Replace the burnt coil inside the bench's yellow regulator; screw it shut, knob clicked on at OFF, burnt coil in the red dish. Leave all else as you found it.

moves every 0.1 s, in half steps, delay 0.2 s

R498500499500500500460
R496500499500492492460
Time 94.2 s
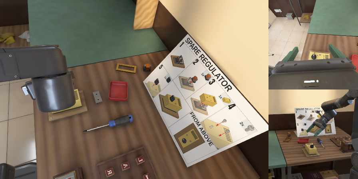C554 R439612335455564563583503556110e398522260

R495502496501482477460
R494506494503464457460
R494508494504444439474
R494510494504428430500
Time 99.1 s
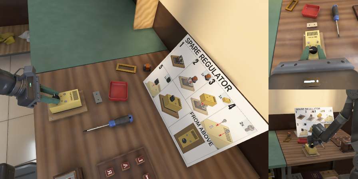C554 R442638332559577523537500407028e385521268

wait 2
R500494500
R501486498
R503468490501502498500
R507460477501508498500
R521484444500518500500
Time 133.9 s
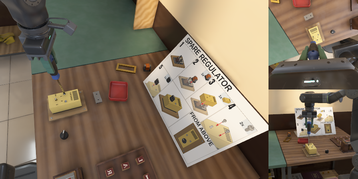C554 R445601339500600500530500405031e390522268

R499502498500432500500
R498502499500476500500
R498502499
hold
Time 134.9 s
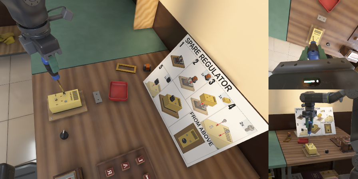C554 R445600339500600500568500427031e389522267

R498498499500614500500
R498498499500612500500
R498498499500612500500
R498500499500614500500
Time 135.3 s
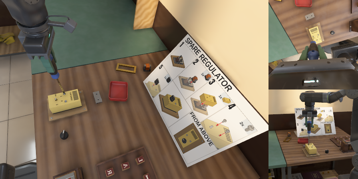C554 R445600339500600500492500400031e389522268

R500500500500614500500
R500498500500612500500
R500498500500612500500
R498498499500614500500
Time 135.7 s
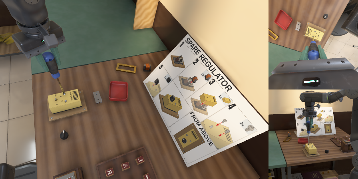C554 R445600339500600500419500441031e390522268

R498498499500614500500
R501498498500612500500
R501498498500612500500
R499498498500614500500
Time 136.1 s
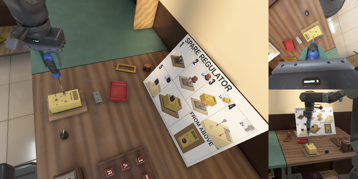C554 R446600339500600500403500523031e390522268

R499500498500614500500
R499500498500614500500
R499498498500612500500
R499498498500612500500
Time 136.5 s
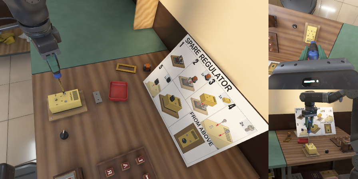C554 R446600339500600500455500589031e390522268

R499498498500614500500
R497498497501614498500
R497500497501606498500
R499504498500564500500
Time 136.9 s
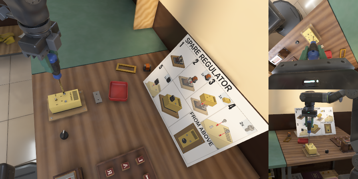C554 R446600339500600500539500592031e390522268

R498508499500514500500
R498506499500456500500
R498502499500410500500
R498502499500390500500
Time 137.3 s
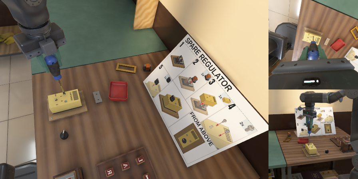C554 R446601339500600500566500575031e390522268

R498502499500386500500
R498502499499384502500
R498502501498384501500
R498502501498386499500
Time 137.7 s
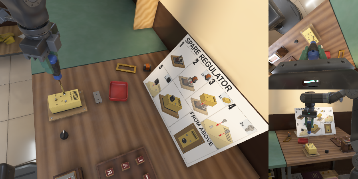C554 R446601339501600501491500600031e390522268

R498502499500386500500
R498502499500386500500
R498502499498386499500
R496502499498384499500
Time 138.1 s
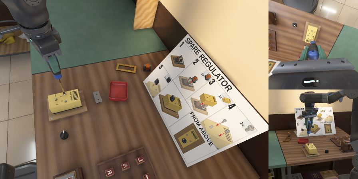C554 R446601339500600500418500557031e390522268

R496502499500384500500
R496502499500386500500
R496502499498386499500
R496502499498384499500
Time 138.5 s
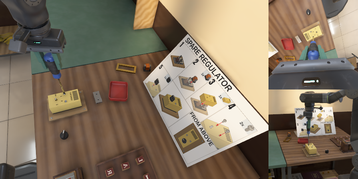C554 R445601339500600500403500475031e390522268

R499502498500384500500
R499502498500386500500
R499502498500386500500
R499502498500384500500
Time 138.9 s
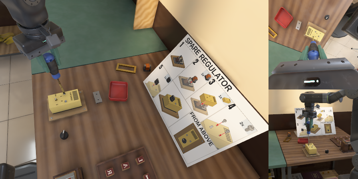C554 R445601339500600500457500410031e390522268

R499502498500384500500
R499502498500386500500
R499502498500394500500
R498502499500434500500
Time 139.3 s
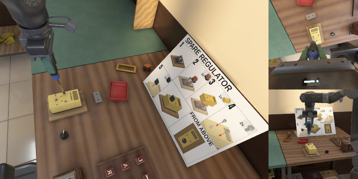C554 R445601339500600500541500409031e390522268

R498502499500476500500
hold
hold
R498496499
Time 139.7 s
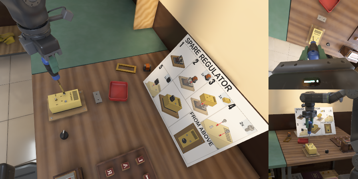C554 R445601339500600500573500432031e389522268

R498490499500508500500
R498490499500548500500
R498494499500590500500
R498498499500608500500
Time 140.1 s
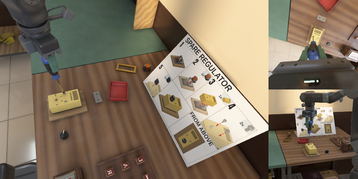C554 R445600339500600500562500421031e389522267

R498498499500612500500
R498498499500614500500
R498498501500614500500
R498500501498612499500
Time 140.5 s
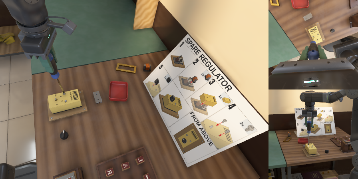C554 R445600339500600500482500402031e389522267

R498500499498612499500
R500498500500614500500
R501498498500614500500
R501498498500612500500
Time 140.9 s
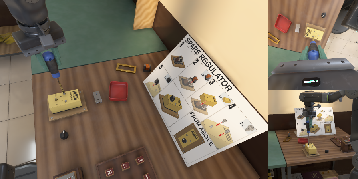C554 R445600339500600500413500450031e390522268

R499498498501612498500
R499498498501614498500
R498498499500614500500
R501498498500612500500
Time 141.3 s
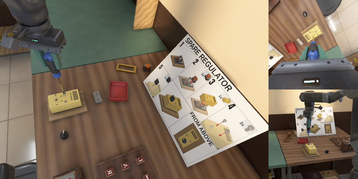C554 R446600339500600500406501534031e390522268

R501500498500612500500
R499500498502614501500
R499498498502614501500
R499496498500614500500
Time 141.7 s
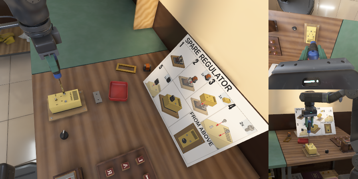C554 R446600339500600500465500594031e390522268

R499498498500614500500
R497500497501612498500
R497500497501604498500
R496504499500566500500
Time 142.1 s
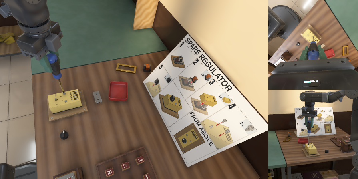C554 R446600339500600500549500587031e390522268

R498508499500514500500
R500506500500454500500
R498502499500410500500
R498502499500390500500
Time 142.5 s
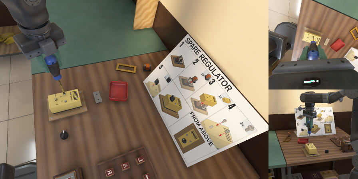C554 R446601339500600500560500580031e390522268

R498502499500386500500
R500502500499386502500
R498502499498386499500
R498502501498386499500
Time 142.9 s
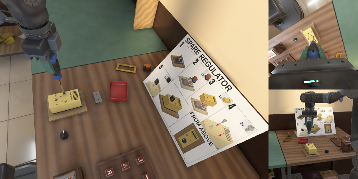C554 R446601339500600500480500598031e390522268

R498502499500386500500
R498502499500384500500
R496502499500384500500
R496502499498386499500
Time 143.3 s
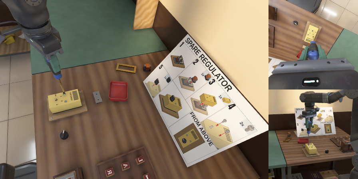C554 R446601339500600500412500548031e390522268

R496502499498386499500
R496502499498386499500
R496502499500386500500
R499502498500384500500
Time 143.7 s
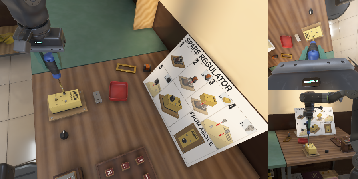C554 R445601339500600500407500464031e390522268

R499502498500384500500
R499502498498386499500
R496502499498386499500
R499502498500386500500
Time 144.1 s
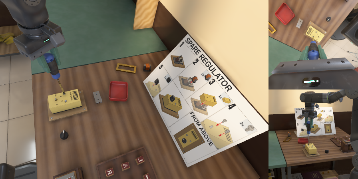C554 R445601339500600500467500406031e390522268

R499502498500386500500
R499502498500386500500
R499502498500392500500
R499502498500432500500
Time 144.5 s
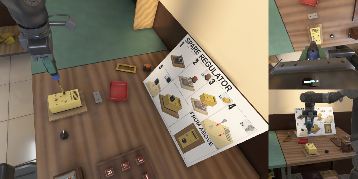C554 R445601339500600500550500413031e389522268

hold
R498502499500496500500
hold
hold
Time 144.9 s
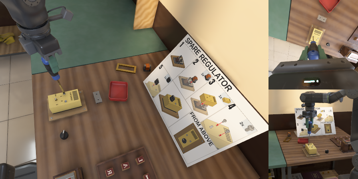C554 R445601339500600500573500432031e389522268

R498496499
R498490499500508500500
R498490499500548500500
R498494499500590500500
R498498499500610500500
R498500499500612500500
